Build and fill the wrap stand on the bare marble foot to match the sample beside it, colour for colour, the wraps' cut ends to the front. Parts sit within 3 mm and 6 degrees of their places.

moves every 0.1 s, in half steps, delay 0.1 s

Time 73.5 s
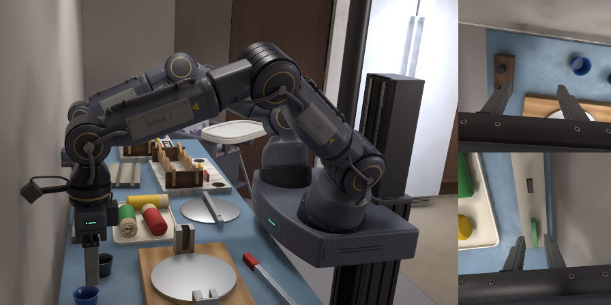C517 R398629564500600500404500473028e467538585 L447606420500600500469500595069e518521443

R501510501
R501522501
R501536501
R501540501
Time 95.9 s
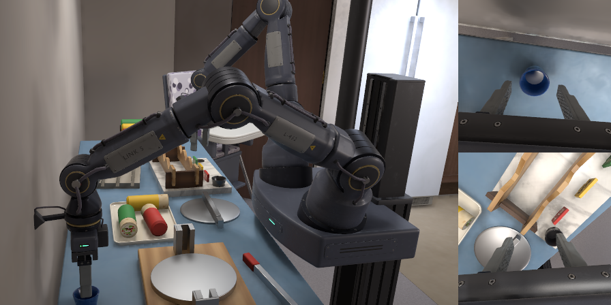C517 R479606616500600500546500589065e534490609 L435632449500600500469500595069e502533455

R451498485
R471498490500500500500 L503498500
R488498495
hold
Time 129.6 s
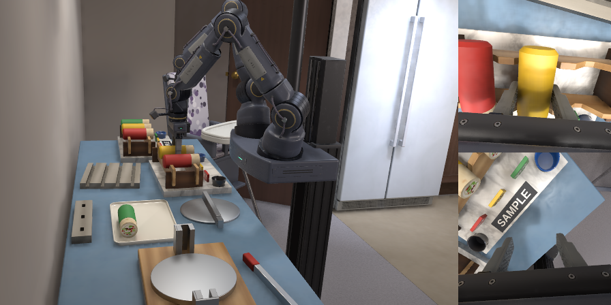C517 R452606745500600500545500589065e506491736 L459623645500600500469500595047e502504619

hold
L501500499
hold
hold
hold
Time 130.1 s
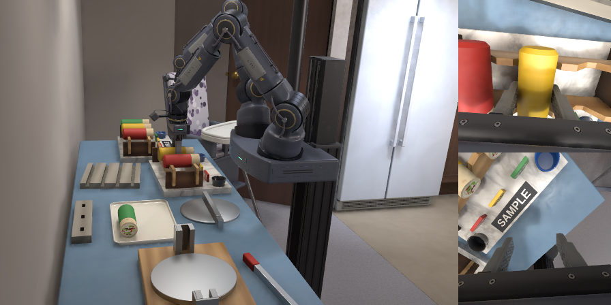C517 R452606745500600500545500589065e506491736 L459624645500600500469500595047e502505620

hold
L503498497
hold
hold
L504500498500500500515
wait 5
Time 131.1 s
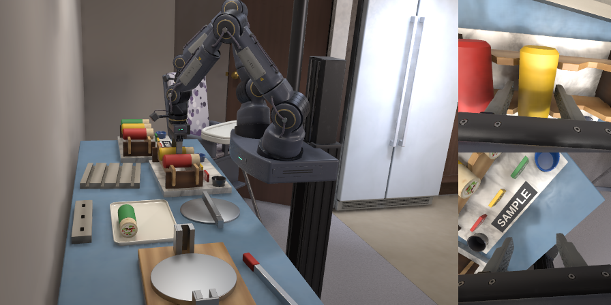C517 R452606745500600500545500589065e506491736 L459624645500600500469500595062e502505620

L501490499
L501474499
L500452494500502500500
L501432487500506500500
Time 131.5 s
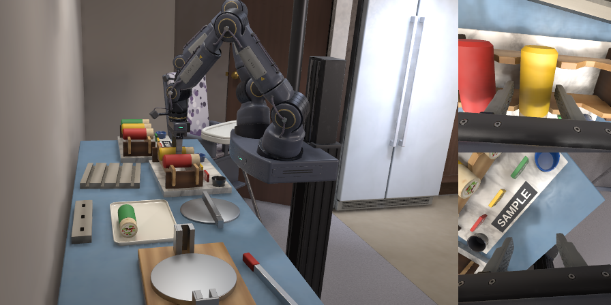C517 R452606745500600500545500589065e506491736 L459621645500600500469500595062e503504619

L497432465500516500500
L490444434500528500500
L484462410500536500503
L481476399500540500500
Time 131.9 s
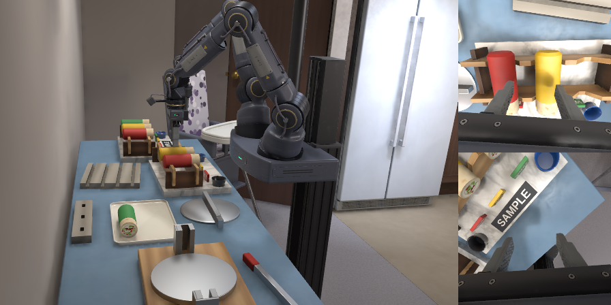C517 R452606745500600500545500589065e506491736 L457608635500600500483500599062e510499611

L481486399500542500500
L481490396500542500500
L482494398500540500500
L481496399500540500500
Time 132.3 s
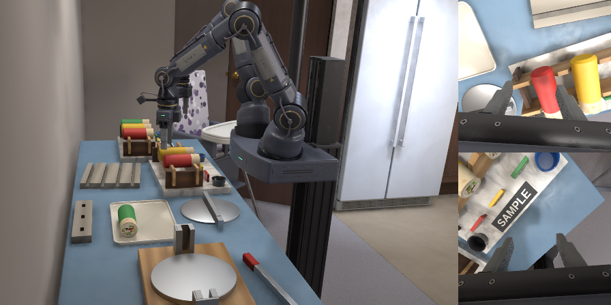C517 R452606745500600500545500589065e506491736 L452606614500600500512500599065e512499598

L482498398500540500500
L482498398500540500500
L481498396499542501500
L482500400499542501500
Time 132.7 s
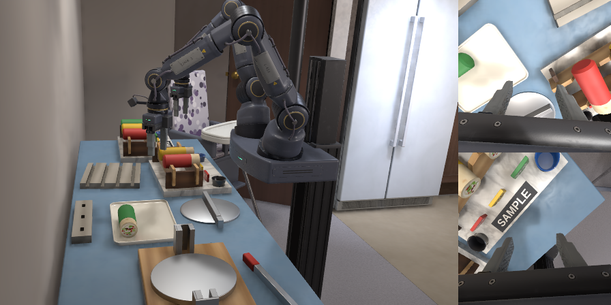C517 R452606745500600500545500589065e506491736 L448605593500600500540499592065e513503587

L482500398499542501500
L481502399500540500500
L481506399500540500500
L482512398500542500500
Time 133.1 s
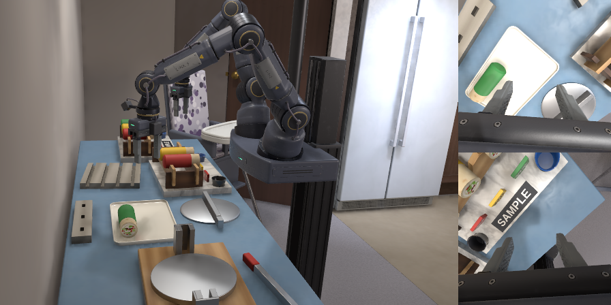C517 R452606745500600500545500589065e506491736 L443606572500600500565500576065e512508578

L482518400499542501500
L482526403499540501500
L483540409499540501500
L485556419500540500500
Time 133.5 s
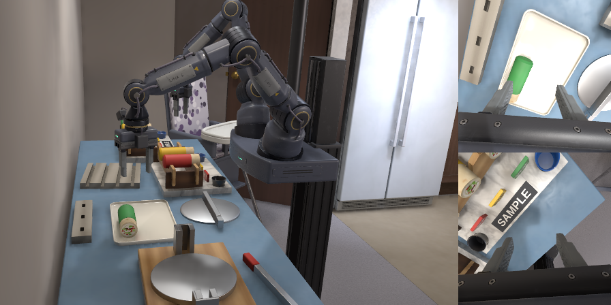C517 R452606745500600500545500589065e506491736 L439610551500600500584500554065e509517569

L488566435500538500500
L494570456499534501500
L496562478499524501500
L500544492499512501500
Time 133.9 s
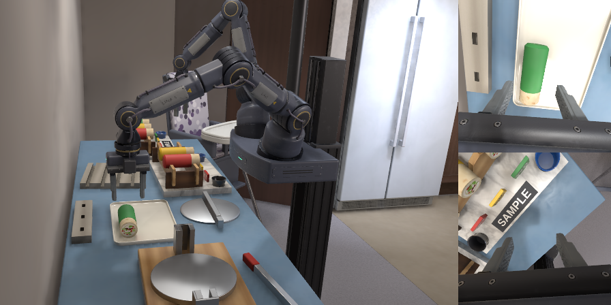C517 R452606745500600500545500589065e506491736 L437624540500600500595500531065e504531562

L501526499
hold
hold
hold
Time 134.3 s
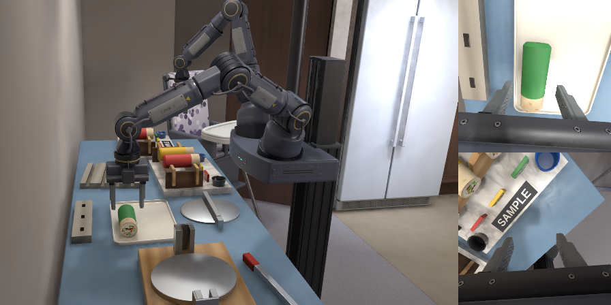C517 R452606745500600500545500589065e506491736 L437629539500600500596500528065e503534561

hold
hold
L500498503
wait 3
L501512501500502500500
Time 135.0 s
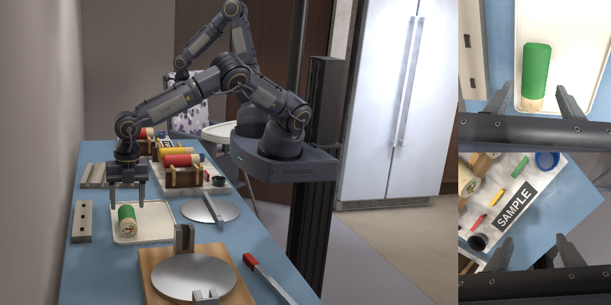C517 R452606745500600500545500589065e506491736 L436629539500600500596500528065e503534561

L501528501
L501546501
L501552499
L503546500
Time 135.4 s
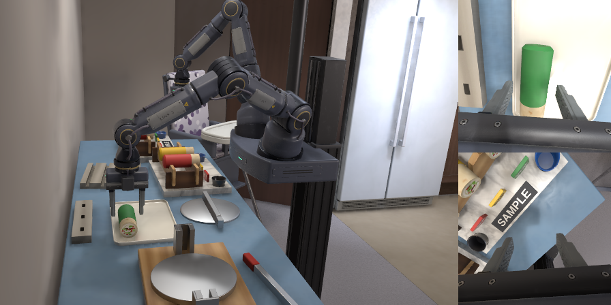C517 R452606745500600500545500589065e506491736 L436636539500600500596500527065e502537561

L501532501
L501514501
hold
hold
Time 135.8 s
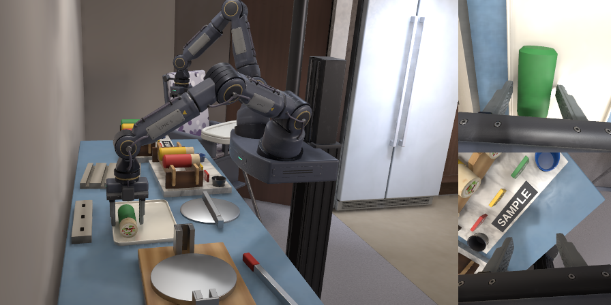C517 R452606745500600500545500589065e506491736 L436642539500600500596500527065e500542560

L501498501500500500480
hold
hold
hold
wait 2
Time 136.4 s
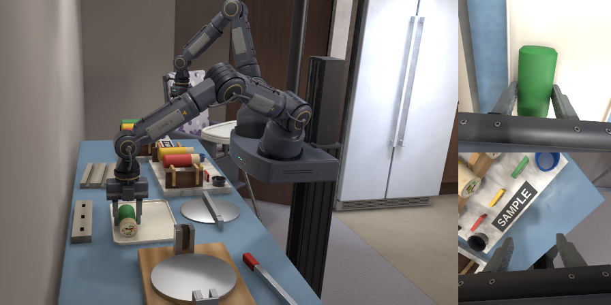C517 R452606745500600500545500589065e506491736 L436642539500600500596500527047e500542560

L501496501
L500480500500500500497
L501460501500498500500
L503428506499486501500
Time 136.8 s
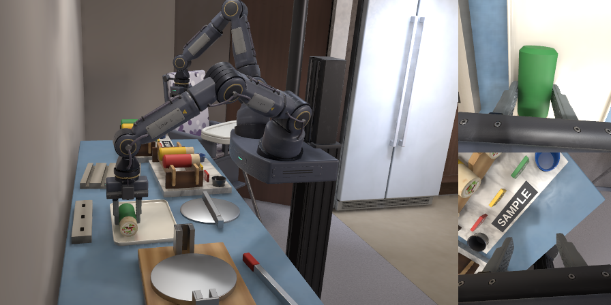C517 R452606745500600500545500589065e506491736 L436640539500600500596500527047e500541560

L504402514500474500500
L504386528500466500500
L508392548500464500500
L511406569500464500500
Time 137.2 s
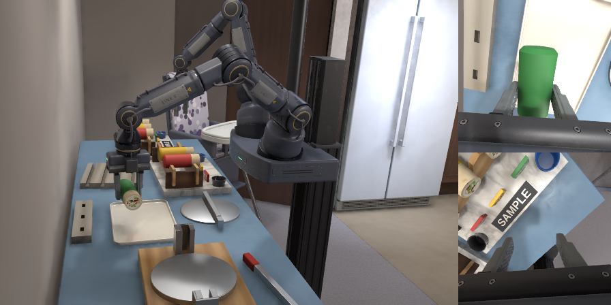C517 R452606745500600500545500589065e506491736 L437620543500600500589500545047e504529564

L513420584500464500500e524438536
L513438598501462499500e522444539
L514454607501462499500
L514470615500462500500
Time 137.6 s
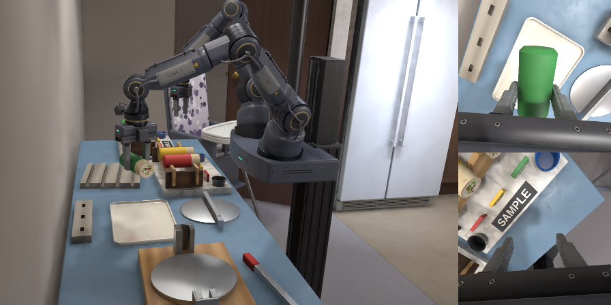C517 R452606745500600500545500589065e506491736 L439605561500600500574500567047e510515571

L516482620500462500500
L517490618500462500500
L517494618501462499500
L516498620500462500500
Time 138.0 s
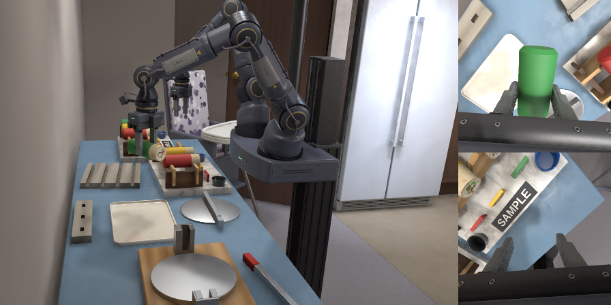C517 R452606745500600500545500589065e506491736 L442602586500600499554501584047e511507582

L516498617500462500500
L514498618501464501500
L516498617503464500500
L516498620501462499500
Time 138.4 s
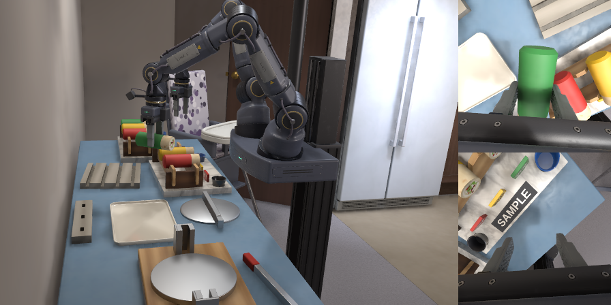C517 R452606745500600500545500589065e506491736 L445602610500600500530500595047e510502592

L517498618500462500500
L517500621500462500500
L517504618500462500500
L516508617501462501500
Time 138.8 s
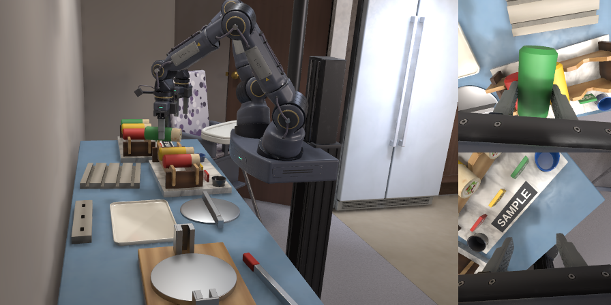C517 R452606745500600500545500589065e506491736 L448602635500600499503501600047e508500605

L516512617501462501500
L515524611501462501500
L515536597500466500500
L510554566500478500500
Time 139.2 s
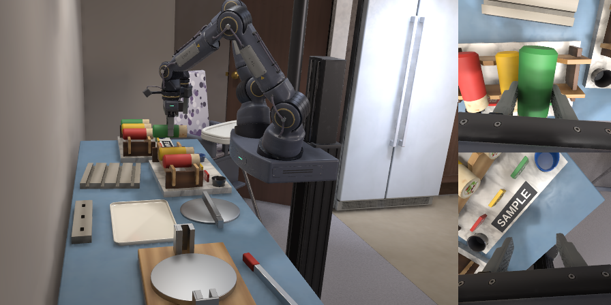C517 R452606745500600500545500589065e506491736 L451607658500600499476501597047e505502621

L506562532501490501500
L503556508
L503536500
L503516497500500500500
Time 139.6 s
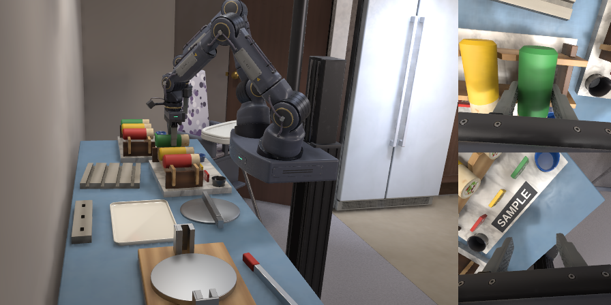C517 R452606745500600500545500589065e506491736 L452618665500600500469500595047e500507630

hold
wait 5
L503498497
hold
hold
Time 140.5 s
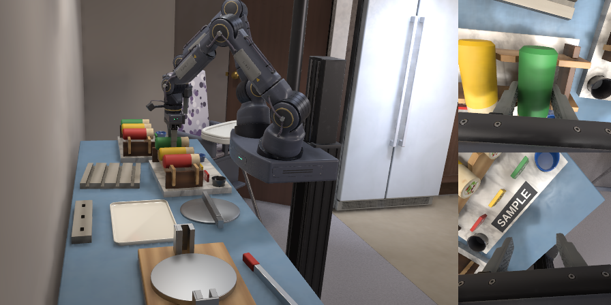C517 R452606745500600500545500589065e506491736 L452619665500600499469501595047e499508631

hold
L503500500
L501506501
L500508500500500503500
L501508499
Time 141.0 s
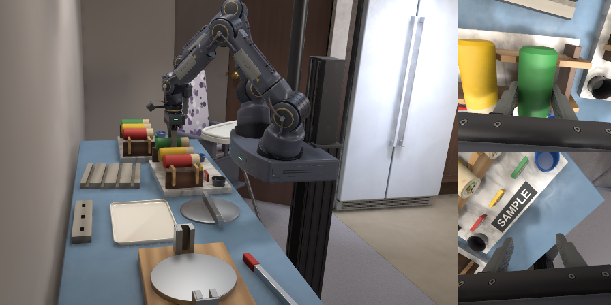C517 R452606745500600500545500589065e506491736 L452620665500600499469501595047e499508631

L504508498
L504508498
L501508499
L501508499
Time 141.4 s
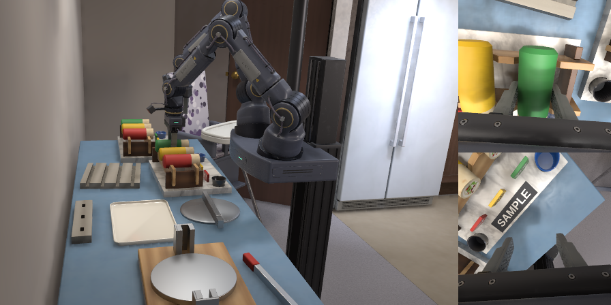C517 R452606745500600500545500589065e506491736 L452622665499600499469500595047e498509632

L501506499
hold
hold
L503500497500500500515
hold
